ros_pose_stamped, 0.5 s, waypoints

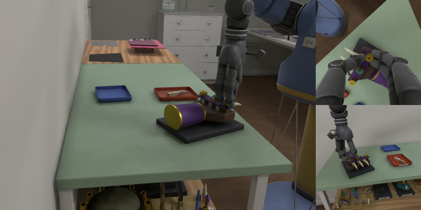R 716 92 924, -1 -1 -100, 89 46 -1, 15, tips 0 -20 177, 15 18 178, -15 17 178. Camera 1366 749 1225, -49 -80 -34, -86 51 3
pose: {position: {x: 0.7162, y: 0.0918, z: 0.9238}, orientation: {x: -0.519, y: -0.855, z: 0.004, w: 0.001}}
gripper: {position: 0.0145}
thumb: {thumb_x: 0.0000, thumb_y: -0.0198, thumb_z: 0.1770}
index: {index_x: 0.0152, index_y: 0.0177, index_z: 0.1778}
middle: {middle_x: -0.0152, middle_y: 0.0167, middle_z: 0.1783}

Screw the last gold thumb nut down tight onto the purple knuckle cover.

pose: {position: {x: 0.7186, y: 0.0907, z: 0.9226}, orientation: {x: -0.047, y: -0.999, z: 0.004, w: 0.001}}
gripper: {position: 0.0243}
thumb: {thumb_x: 0.0000, thumb_y: -0.0250, thumb_z: 0.1771}
index: {index_x: 0.0152, index_y: 0.0223, index_z: 0.1779}
middle: {middle_x: -0.0152, middle_y: 0.0231, middle_z: 0.1783}
